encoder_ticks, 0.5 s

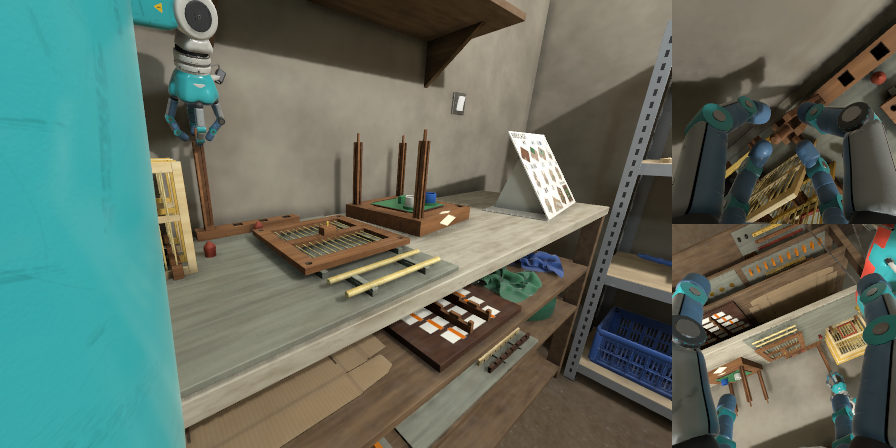R joints 78 80 -46 112 137 -81 -61, 368 -203 295, -15 62 -77, -39 68 62, 126, tips 0 -73 123, 72 0 123, 0 72 123, -72 0 123. L joints 95 132 -90 103 -100 90 -11, 229 736 241, 0 45 -89, 100 1 0, 32, tips 0 23 123, 23 0 123, 0 -23 123, -23 0 123. Torso joints 377. Base. Head 55 16. Camera 131 77 215, 55 79 -28, 82 -57 0
2936,2960,1520,3323,3606,1131,1357,126,0,-73,123,72,0,123,0,72,123,-72,0,123,3128,3549,1022,3216,910,3073,1923,32,0,23,123,23,0,123,0,-23,123,-23,0,123,377,0,0,2048,2674,2231

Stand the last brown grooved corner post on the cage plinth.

2938,2960,1521,3322,3607,1130,1358,126,0,-73,123,72,0,123,0,72,123,-72,0,123,3119,3556,979,3238,900,3024,1946,32,0,23,123,23,0,123,0,-23,123,-23,0,123,376,0,0,2048,2674,2231
